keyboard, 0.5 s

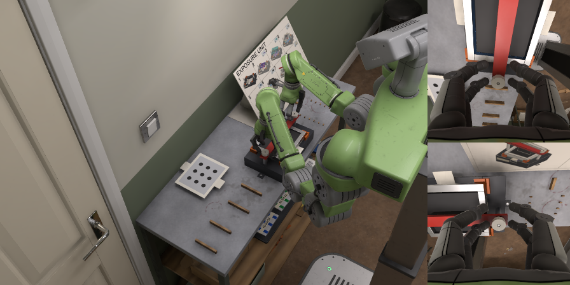R 199 1445 1363, 1 100 0, 56 0 83, 36, tips 18 -26 146, 18 26 147, -18 26 147, -18 -25 146. L 96 1444 1184, 0 100 0, 87 0 -49, 36, tips 19 26 147, 18 -26 146, -18 -26 147, -18 26 147. Base. Camera 1562, -6 76 65, 100 7 0

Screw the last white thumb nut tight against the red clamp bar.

R> x11 thumb 0 5 0 index 0 -6 0 middle 0 -7 0 ring 0 6 0 L> a1 x12 thumb 0 -7 0 index 0 7 0 middle 0 7 0 ring 0 -7 0
